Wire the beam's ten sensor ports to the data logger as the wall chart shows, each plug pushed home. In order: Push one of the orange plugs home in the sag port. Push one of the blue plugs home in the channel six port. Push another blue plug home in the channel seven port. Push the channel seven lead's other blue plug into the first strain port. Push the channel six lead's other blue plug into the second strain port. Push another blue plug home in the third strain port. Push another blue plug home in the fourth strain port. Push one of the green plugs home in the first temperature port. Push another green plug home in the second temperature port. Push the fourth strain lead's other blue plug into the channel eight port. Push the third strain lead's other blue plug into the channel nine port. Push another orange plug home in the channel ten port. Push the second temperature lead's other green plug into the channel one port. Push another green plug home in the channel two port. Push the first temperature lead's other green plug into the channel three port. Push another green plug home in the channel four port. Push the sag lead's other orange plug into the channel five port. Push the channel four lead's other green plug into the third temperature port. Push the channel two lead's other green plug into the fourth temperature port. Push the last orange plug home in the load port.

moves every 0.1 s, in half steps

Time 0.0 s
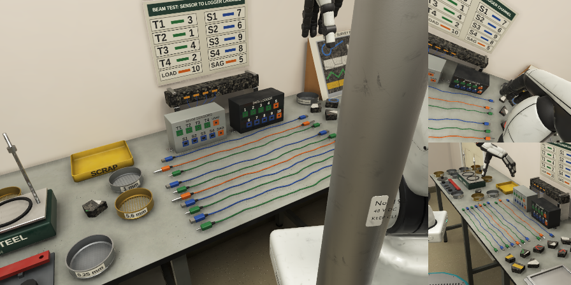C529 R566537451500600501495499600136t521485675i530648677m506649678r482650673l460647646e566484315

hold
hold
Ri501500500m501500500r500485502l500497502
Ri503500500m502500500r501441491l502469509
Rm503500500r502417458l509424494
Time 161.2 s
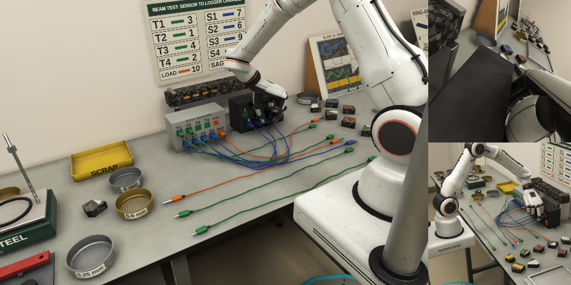C529 R542624510498600504593500536014t522549676i534584678m510585677r486561579l468559572e563500420

Rt500497501i499501500m499500500r501497514l501496512
Rt500501500i499499500m499498500r500497513l503496511
Rt500505499i499497499m499497499r499499505l502499505
Rt500510497i499494498m500495498r499500496l501501497
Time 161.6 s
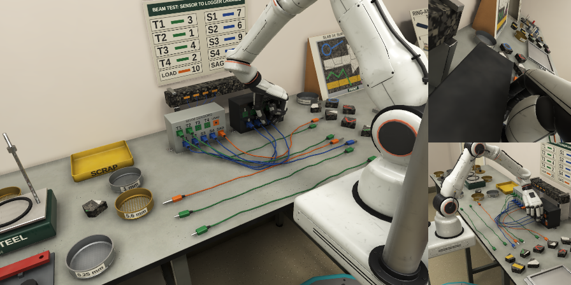C529 R542624509498600504593500536011t522551675i534584678m509583677r486558591l470555582e563500420

Rt501518494i498490497m500492496r500500496
Rt502523491i498487495m499490495r500501496l501501497
R496496501t502523491m499489495r500501496l501501497
R492492502i498487496r500501496l501501497
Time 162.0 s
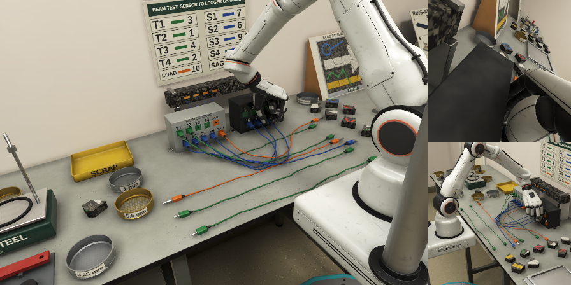C529 R542624509498600504593500536007t522554675i534583677m508581676r486558585l470557577e562500420

R491492508t502523492r500501496l500501497
R491494514i497486495r500501496l500501497
R490496519t503523491i497485495m500489496r499501497
R488496519t503524491r499502498l500501498
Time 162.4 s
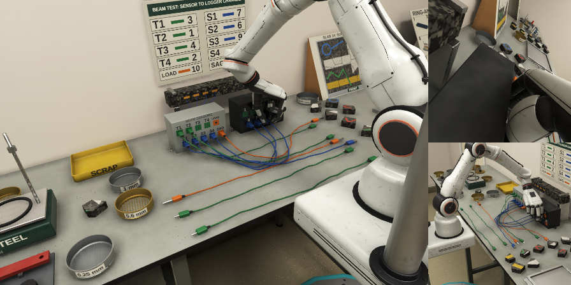C529 R541624510499600503594500535007t521554675i533583678m508582676r486559581l469558573e562501421

hold
R492496512
hold
hold
R495496507t503521492i498485495r500500501l500500501
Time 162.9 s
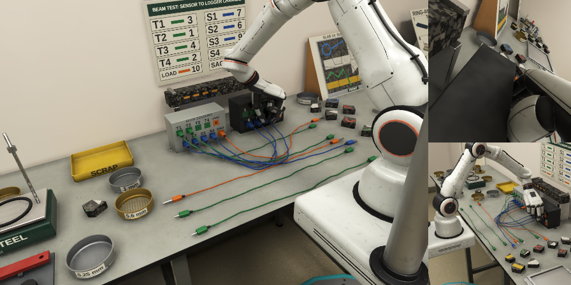C529 R541624510498600504594500535007t521555675i533584678m509582677r485561580l469559572e561502421

R501498504t502510497i499492497m500495498r500499502l502497503
R500498502t500497500i500500499m500502500r500497509l501498506
R500498502t500492502i500503500m500505502r500498507l501498507
R502498502t500492502i500503500m500506502l500499505
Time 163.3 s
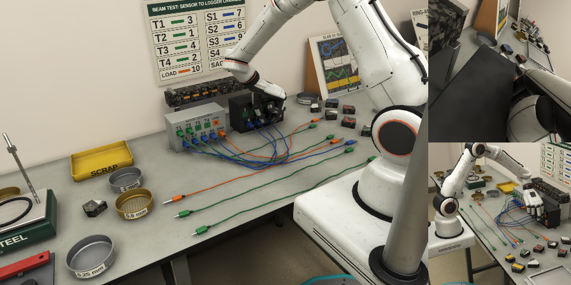C529 R541624510498600504594500535011t521552675i534585678m509584677r486558587l469557578e562501421

R502496502t500492502r500500503
R502492500t500492501i500502500m500501500r500500503l500500502
R502484498t500492501r500500503l501500502
R505466493500502500500r500500503l501500502
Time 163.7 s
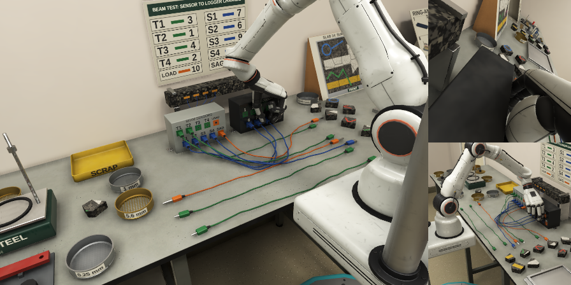C529 R542622511498600504593500536019t521547676i534588678m509587678r486558591l469556582e563500420

R511450483500506502500t500494501i500499500l501500502
R525448474500518500500t500500501r500499502l500500502
R538456465500530500500t500503500
R540464465498534500500t500504499
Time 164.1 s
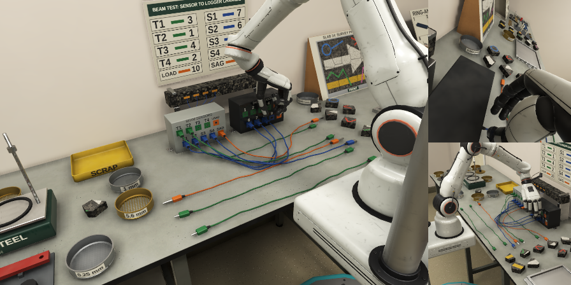C529 R546612506498600505597501523022t521543677i534587678m509587678r486557594l469556584e567496415

R540472465498536500500t500503499l501500500
R542478465498536498500
R543484462498536498500
R543486462498536498500
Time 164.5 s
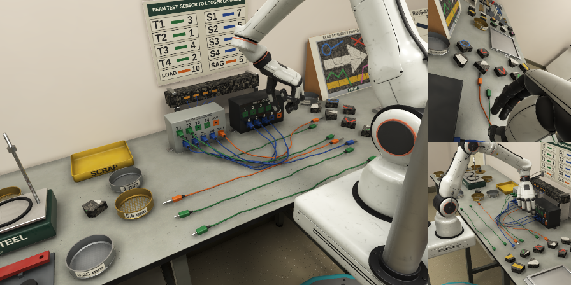C529 R555607498499600505600501496020t521546676i534587678m509587678r486557594l470556584e570493413

R543490460498538498500
R545494460498538498500
R545496462498536500500
R545498462498536500500
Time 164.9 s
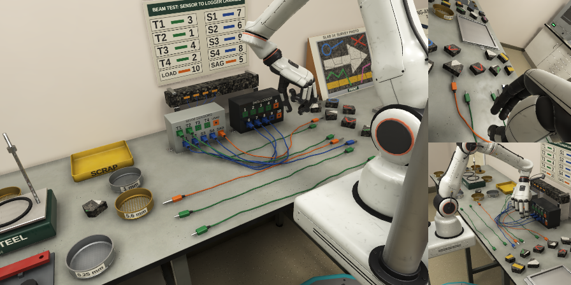C529 R565605490500600505595502469020t521546676i534587678m509587678r486557594l470556584e574492411

R545500460498538498500
R545502462498538498500
R545506460498538498500
R543510462498536500500
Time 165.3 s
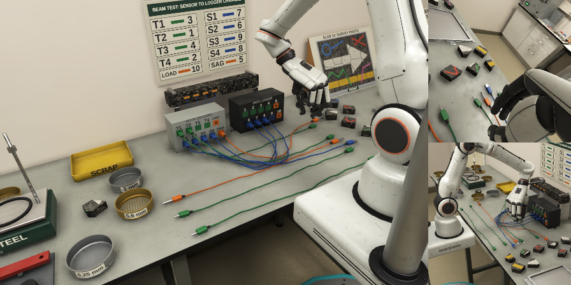C529 R574606482502600504583501444020t521546676i534587678m509587678r486557594l470556584e578490410

R541514463498536500500
R540516465498536498500
R540518465498536498500
R540522465498536500500
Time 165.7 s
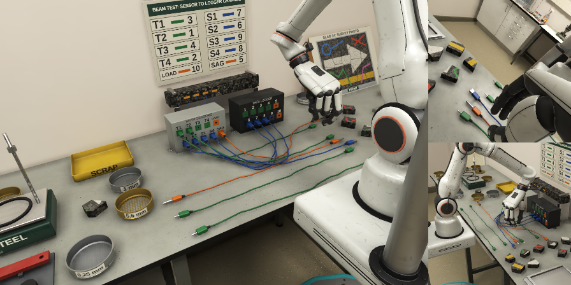C529 R583610474503600503564501423020t521546676i534587678m509587678r486557594l470556584e582490411

R538526465498536500500
R536526468498534500500
R533526473500530500500
R526520478500524500500
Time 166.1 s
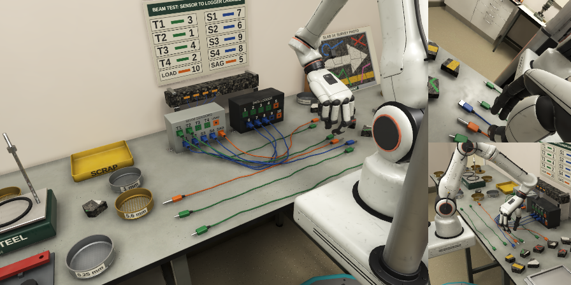C529 R591616468503600502542501409020t521546676i534587678m509587678r486557594l470556584e586490412

R517514484498516500500
R508506490498508500500
hold
hold
R500500500
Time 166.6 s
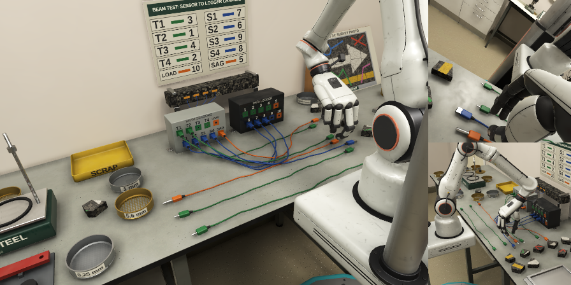C529 R594618465503600501535500406020t521546676i534587678m509587678r486557594l470556584e587491413

hold
hold
R500500500
hold
hold
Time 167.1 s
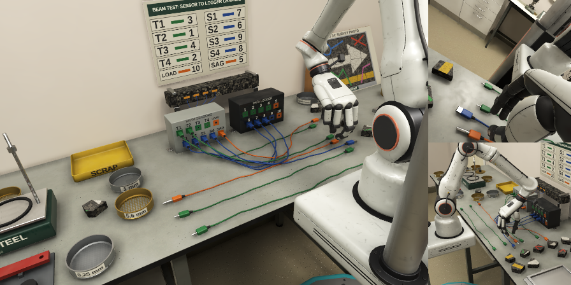C529 R594618466503600501535500406020t521546676i534587678m509587678r486557594l470556584e587491413

hold
R513506503
R528514506500498500500
R541520512500496500500
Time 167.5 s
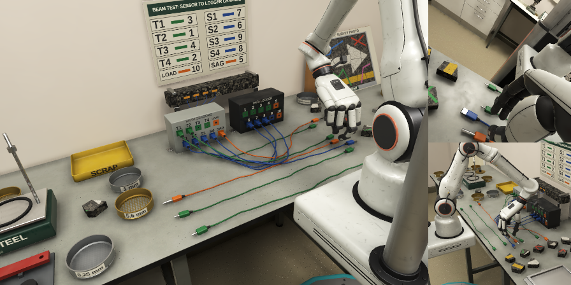C529 R597620467503600501536500407020t521546676i534587678m509587678r486557594l470556584e588491415

R548522514502496500500
R544524513502496500500
R533522509
R522520506
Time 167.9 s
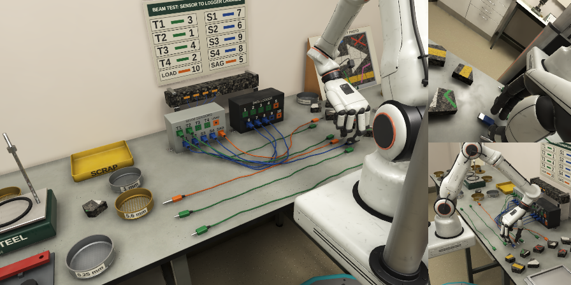C529 R606626470503600501538500407020t521546676i534587678m509587678r486557594l470556584e591494419

R511520502500498498500
R504522501
R500520500
R500512498
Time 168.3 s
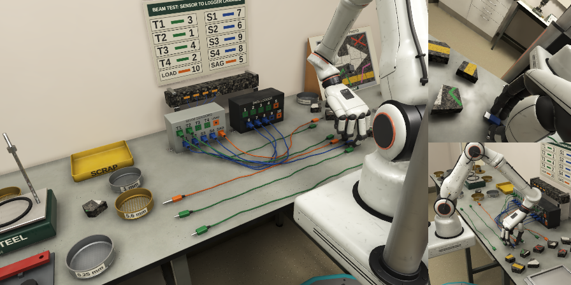C529 R607630470503600501538500408019t521547676i534587678m509587678r486557594l470556584e591495423

hold
hold
Rt500504500i500495500m500495500
hold
Rt500504500i500495500m500495500
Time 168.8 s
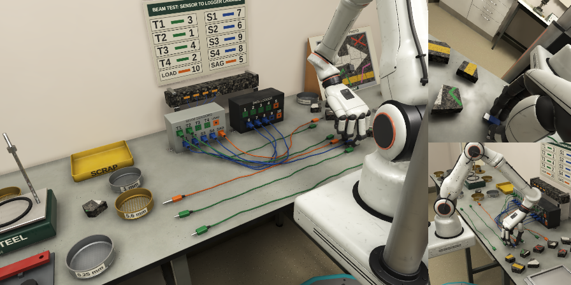C529 R607630471503600502538500408014t521548677i534583678m509583678r486557594l470556584e591495422

Rt500505500i500495500m500495500
Rt500501500i500499500m500499500
Rt501512496i499495498m500496498r500500498l500500498
Rt502523492i498490496m499491495r500500496l500500496
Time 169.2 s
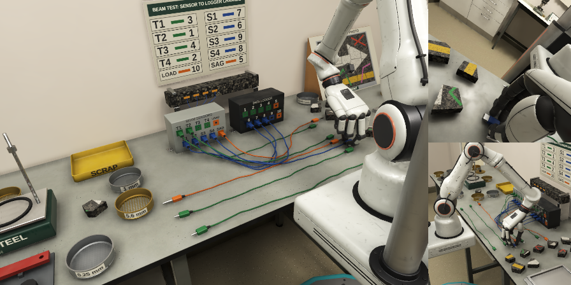C529 R607630471503600502538501408012t521548677i534581678m509581678r486557593l470556584e591495422

Rt503531488i497487494m499487493r500500496l501501496
R501502496t503529489m499488494r500500496l501501496
R501498496t503529489i497486495m499487494r500500496l501501497
R500488498r500501496l500501497
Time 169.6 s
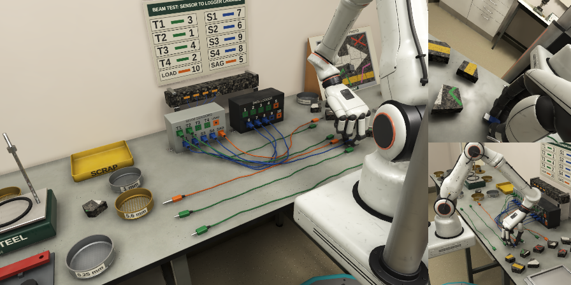C529 R607630470503600502538500408009t521551676i533580677m509581677r486557587l470557579e591495422

R498472500500498500500r500501496l500501497
R491458506500490500500
R482450512500478500500r500501496l500501497
R473448518500470500500
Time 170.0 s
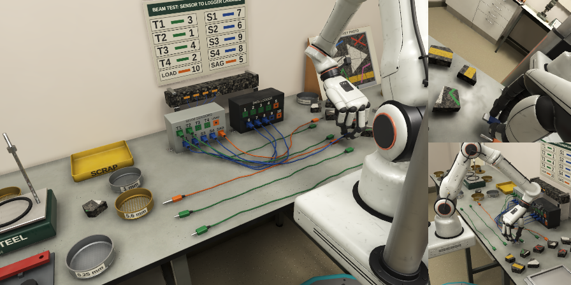C529 R605622472503600502546500411009t521550676i533580678m508581677r486558583l469558575e590493417

R469452519500466500500
R468460521500464500500r499502498l500501498
R466464522500462500500
R464468522500464500500
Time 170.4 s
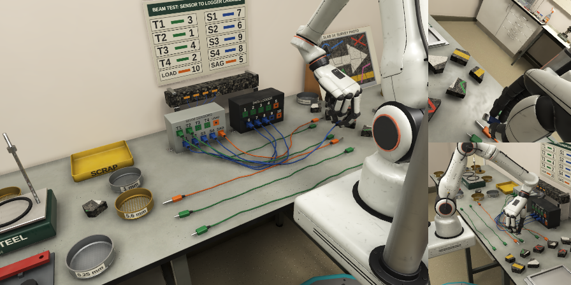C529 R598612477502600502568500427009t521550676i533580678m508581677r486560580l469560572e586490412

R464470522500464500500
R464476524500464500500
R460480525502464500500
R459484527502464500500
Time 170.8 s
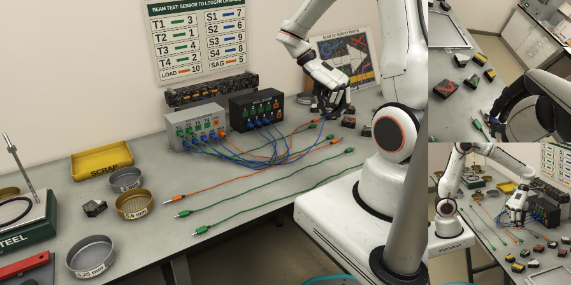C529 R589607482502600503586500449009t521550676i533580678m508581677r486560580l469560572e583489408

R459490527502464500500
R457496528500464502500
R455498528500464502500
R455502528502464500500
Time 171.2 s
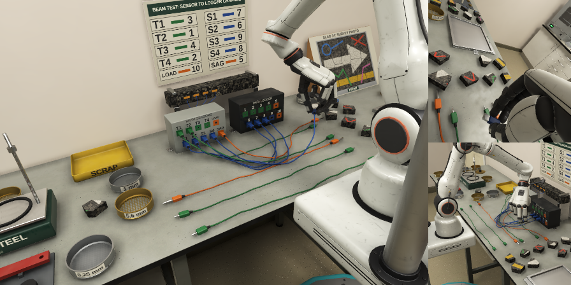C529 R579606488501600503597500474009t521550676i533580678m508581677r486560580l469560572e580489407

R457506528502464500500
R457508528502464502500
R459512527502464502500
R459516527502464502500
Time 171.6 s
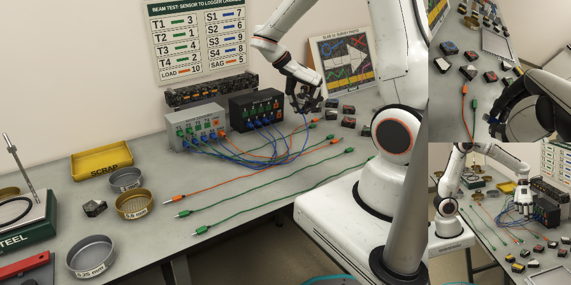C529 R569608494500600503600499502009t521550676i533580678m508581677r486560580l469560572e576490408

R463522526500464502500
R462524524500464502500
R464528524502466502500
R467532525503468503500
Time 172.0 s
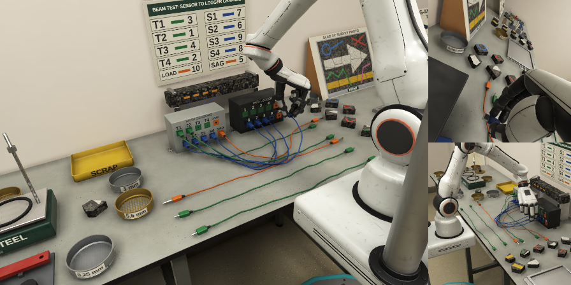C529 R560614500500600503596500529009t521550676i533580678m508581677r486560580l469560572e573491410

R472536524503474503500
R480538521502484502500
R486536519502492502500
R493526514
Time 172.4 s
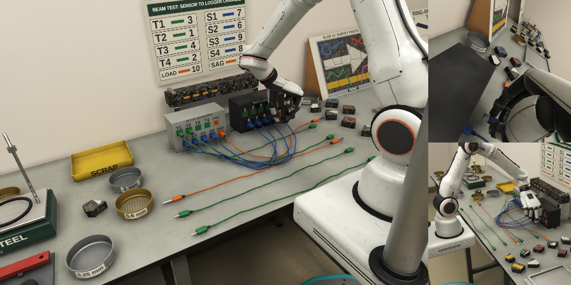C529 R554622505498600503591500542009t521550676i533580678m508581677r486560580l469560572e570494414

hold
hold
hold
hold
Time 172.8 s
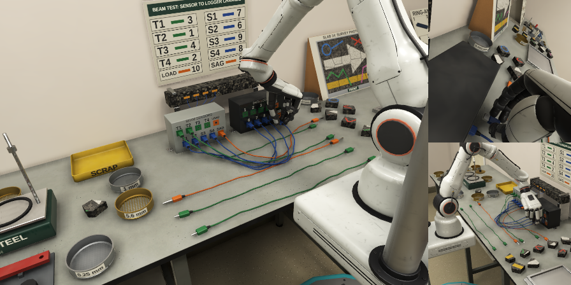C529 R554623506498600504591500542009t521550676i533580678m508581677r486560580l469560572e569495415

R502500500
R500500502
R495498515
R491496526500502500500
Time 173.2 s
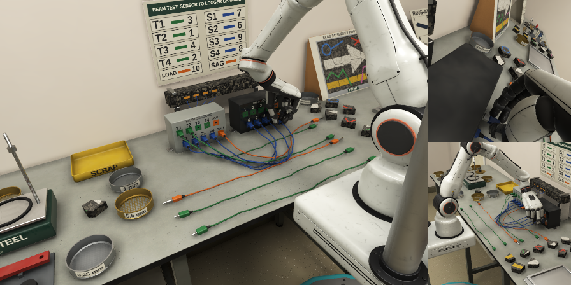C529 R553623509498600504591500542009t521550676i533580678m508581677r486560580l469560572e569496416

R491498524
R493500516
R496498511502500500500
R497498507
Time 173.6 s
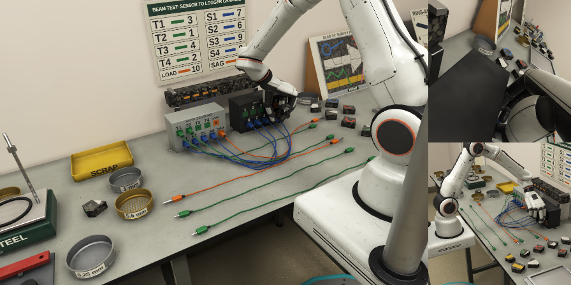C529 R551623512498600504591500541009t521550676i533580678m508581677r486560580l469560572e567498419

R497498507
R497498507
R499498504
R499498504
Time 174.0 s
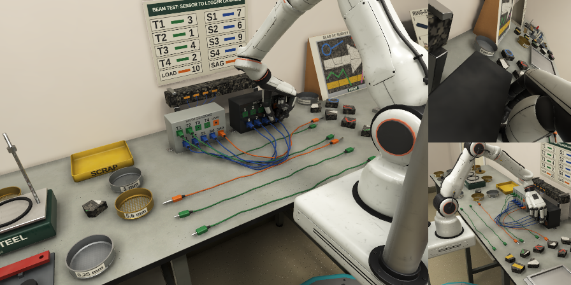C529 R551623513498600504591500541009t521550676i533580678m508581677r486560580l469560572e567499420

R499498504
hold
hold
R497500503500504500500
R497500505500510500500
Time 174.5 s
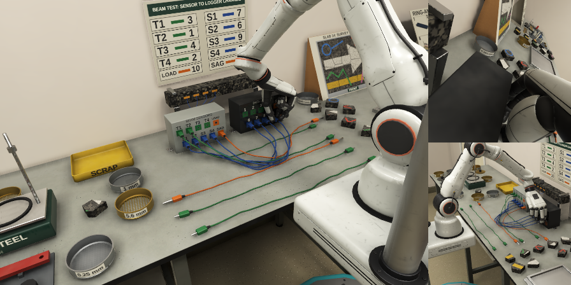C529 R550623514498600504592500540009t520550676i533580678m508581677r486560580l469560572e566499421

R497498507500510500500
R497498507500506502500
hold
hold
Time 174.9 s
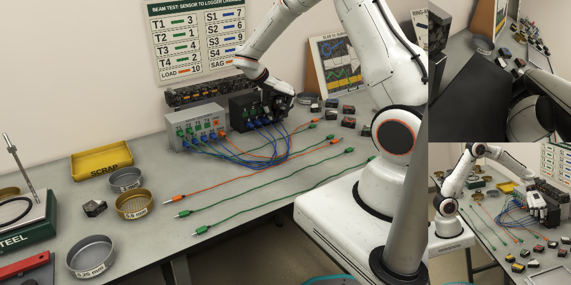C529 R550623515498600504594500535009t520550676i533580678m508581677r486560580l469560572e566500422

R498500502500500500500t503522493i498490496m500490496r500501499
Rt501507498i499496499m500497499r500501500
Rt500499500i500501500m500501500r500499500
Rt500499500i500501500r500499500
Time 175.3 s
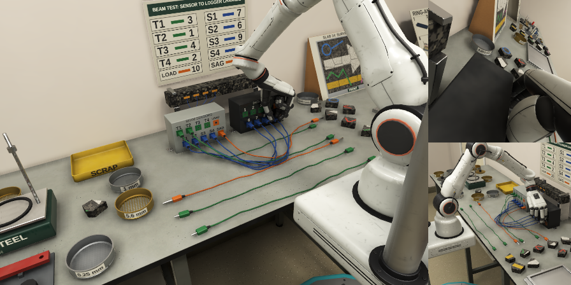C529 R550623515498600504594500535012t519549676i533581678m508583678r486560580l469560572e565501422

Rt500498500i500502500m500501500
Rm500500499
Rt501498500
R502502491t502498500
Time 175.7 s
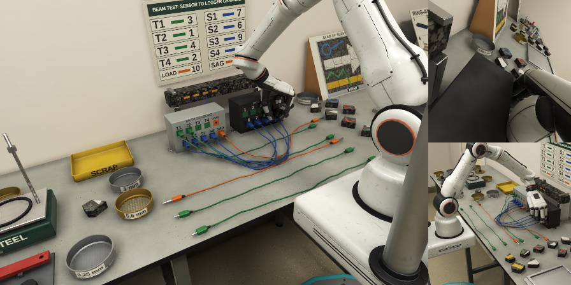C529 R550623515498600504594500535013t519549676i533582678m508584678r486559580l469560572e565501423

R503506485500498500500
R503506487500498500500t501497501
hold
Ri500499499
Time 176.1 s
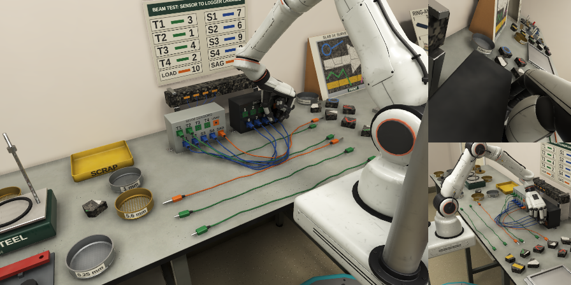C529 R550624513498600504593500536013t522550676i533583678m508584677r486559580l469560572e566500422

R501502496t498496501l499500500
Rt499496501i501500500m501499501r500498514l501496513
Ri501501500m501497501
Rt500497501m500496500
Rt500498501m500499500
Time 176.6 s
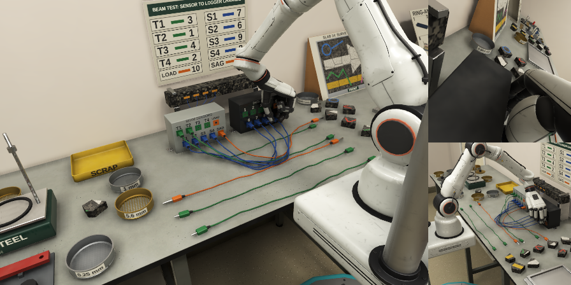C529 R550624513498600504593500536012t522549676i534584678m509582678r486557593l469556584e566500422

Rt500509498i499495499m499496498r500500499l501500499
Rt501519494i498490497m499491495r500500496l501501496
Rt502527490i497486495m499486493r500500496
R496496499r500500496l501501496
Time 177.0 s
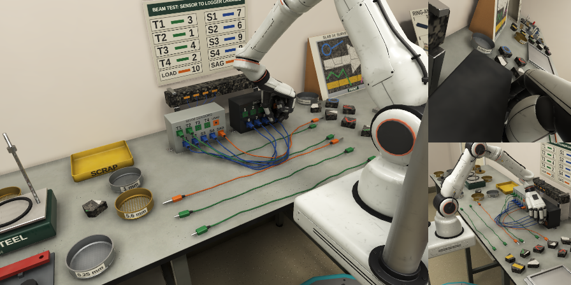C529 R550624513498600504593500536008t522552675i533582677m508580677r486557590l470556581e566500422

R492494502i498486495r500500496l501501497
R490494508r500501496l501501497
R490494512t502525490m499487494r500501496l500501497
R489494517r500501496l500501497
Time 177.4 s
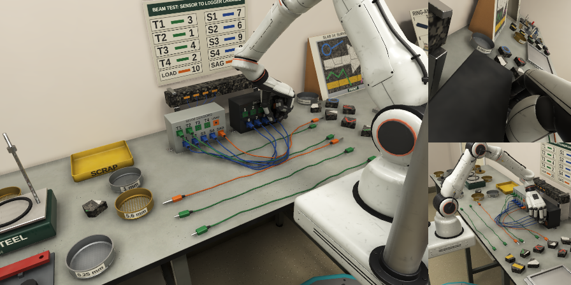C529 R550624513499600503594500535007t522553675i534582678m508580677r486558585l470558577e565501422

R488496519
Rr499501496l500501497
R490496512
hold
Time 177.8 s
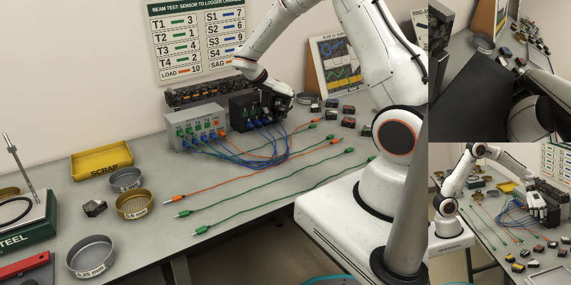C529 R549624514498600504594500535007t521553675i534583678m508580677r486559580l469559573e565501423

Rr500502499l500500499
Rt503524491
R495498507t502517494i498489497m500491496r500500502l501499502
R499500504t501504499i499498499m501500499r500499505l502496505
R501500504t500494501i500503500m501506500r500499508l501497510
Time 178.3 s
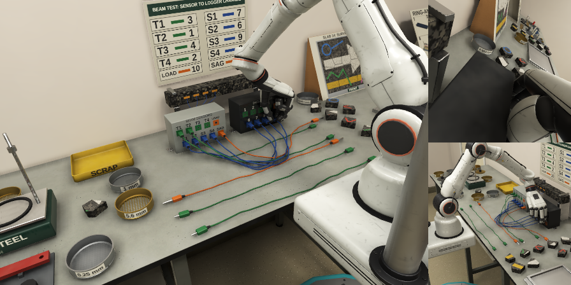C529 R549624514498600504594500535009t521553675i533584678m508582677r486559584l470556577e565501422

R500500502t500493502i500504500m501506501r500498506
R502500502t500492502m501505501r500499503l500500505
R502498502t501492502r500500503l500500503
R502494500t501492501i501502500m500501500r500500503
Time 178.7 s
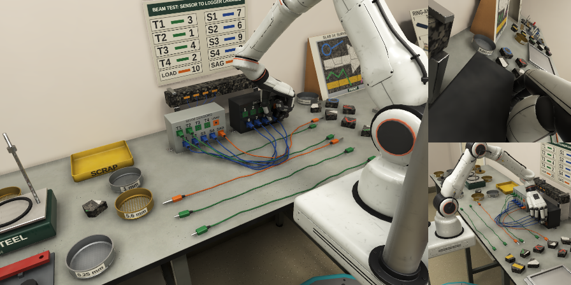C529 R550624515498600504593500536017t521549676i533587678m509588678r486558590l469555584e565500422

R502484498t501492501m500499500r500500503l501500501
R505466493500502500500t501492501r500499502
R509450484500506500500r500499502
R518448470500518500500t500500501i500499500
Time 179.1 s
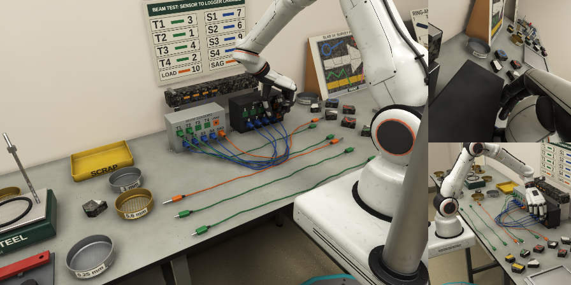C529 R551616512498600505595500532025t522541677i534588678m509587678r486557593l470555585e567498419

R525454462498530500500t499504500
R528464459498534500500
R528472459498536500500
R528478457498536498500
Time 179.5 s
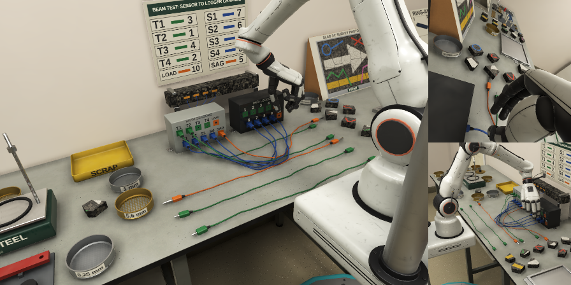C529 R557609504498600505600501507020t521545677i534587678m509587678r486557593l470555585e570494415

R530482457498538498500
R530484457498538498500
R531488455498536498500
R531492455498536500500
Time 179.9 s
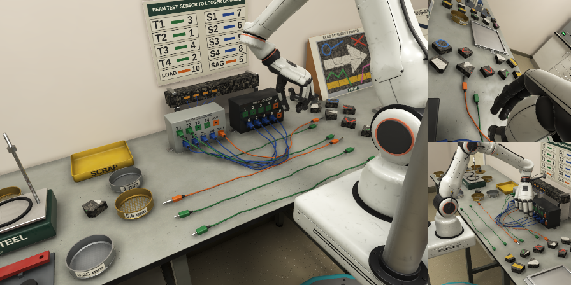C529 R563606494500600505598501479020t521545677i534587678m509587678r486557593l470555585e573493413

R531496455498538500500
R531500455498536498500
R531506455498536498500
R530510457498536500500
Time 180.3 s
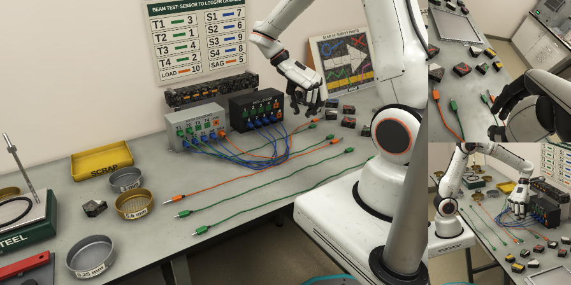C529 R570606485501600504588501453020t521545677i534587678m509587678r486557593l470555585e576491411

R528514457498536500500
R528518459498536498500
R528520459498536498500
R527524462498536500500
